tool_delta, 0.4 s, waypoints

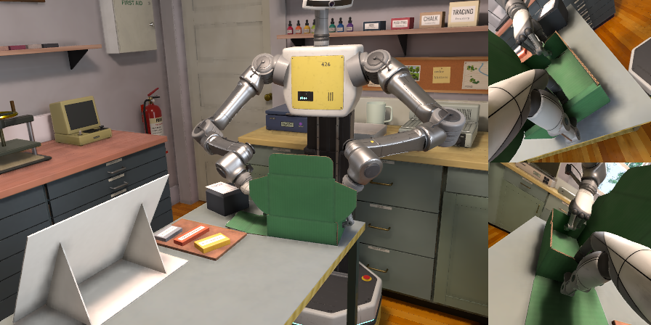R 71 608 1325, 28 96 -8, 72 -27 -64, 0, tips 19 45 122, 19 61 124, 7 49 68, -11 46 60. L 266 607 1227, 11 99 -8, 91 -13 -38, 5, tips 17 -32 122, 21 -54 117, 7 -51 67, -11 -46 57. Base. Camera 637, -1 30 96, 100 5 0

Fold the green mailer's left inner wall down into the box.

R498501501502501500500t501511496i503486493m500499500r500501501 L498501502500500500495t504466486i502512492m500502501r500501505 B500500500
